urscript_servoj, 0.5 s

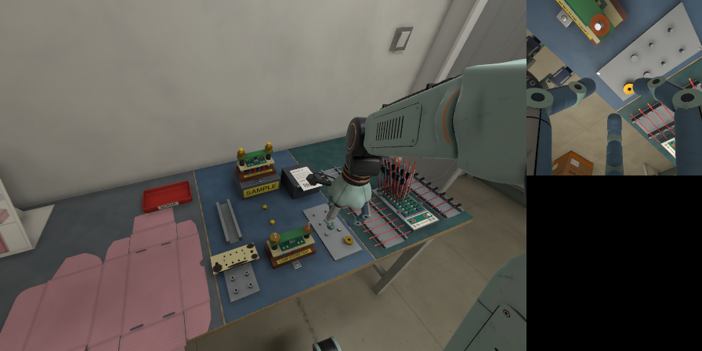R joints 22 -5 120 6 54 44, 318 -126 148, 1 0 -100, 36 -93 0, 46, tips 0 -31 147, 27 16 147, -27 16 147. Torso joints 153. Base. Camera 61 182 611, 70 -26 -66, -34 -94 0
servoj([0.3908, -0.0910, 2.0955, 0.0990, 0.9502, 0.7660])
rq_move(172)
set_thumb([0.000, -0.031, 0.147])
set_index([0.027, 0.016, 0.147])
set_middle([-0.027, 0.016, 0.147])
set_torso([0.153])
set_base([0.000, 0.000, 0.0000])

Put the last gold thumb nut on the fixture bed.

servoj([0.5428, 0.0957, 2.1449, 0.1531, 0.7301, -0.4210])
set_thumb([0.000, -0.032, 0.147])
set_base([0.000, 0.000, -0.0001])
